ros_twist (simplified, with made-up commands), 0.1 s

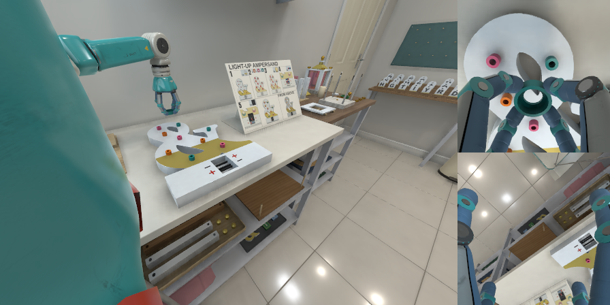R 351 48 383, 0 0 -100, 0 100 0, 126, tips 0 -73 123, 72 0 123, 0 72 123, -72 0 123. L 320 689 110, 0 1 -100, 82 58 0, 31, tips 0 22 122, 23 0 122, 0 -22 123, -21 0 122. Base. Head 52 34. Camera 131 69 318, 51 65 -57, 78 -62 0

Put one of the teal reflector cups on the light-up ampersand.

right_twist: {linear: {x: 0.000, y: 0.000, z: 0.000}, angular: {x: 0.00, y: 0.00, z: 0.00}}
right_gripper: {position: 0.126}
right_thumb: {thumb_x: 0.000, thumb_y: 0.000, thumb_z: 0.000}
right_index: {index_x: 0.000, index_y: 0.000, index_z: 0.000}
right_middle: {middle_x: 0.000, middle_y: 0.000, middle_z: 0.000}
right_ring: {ring_x: 0.000, ring_y: 0.000, ring_z: 0.000}
left_twist: {linear: {x: 0.087, y: 0.015, z: -0.031}, angular: {x: 0.00, y: 0.00, z: 0.00}}
left_gripper: {position: 0.016}
left_thumb: {thumb_x: 0.000, thumb_y: 0.000, thumb_z: 0.000}
left_index: {index_x: 0.000, index_y: 0.000, index_z: 0.000}
left_middle: {middle_x: 0.000, middle_y: 0.000, middle_z: 0.000}
left_ring: {ring_x: 0.000, ring_y: 0.000, ring_z: 0.000}
cmd_vel: {linear: {x: 0.000, y: 0.000}, angular: {z: 0.00}}
head: {pan: 0.00, tilt: 0.00}
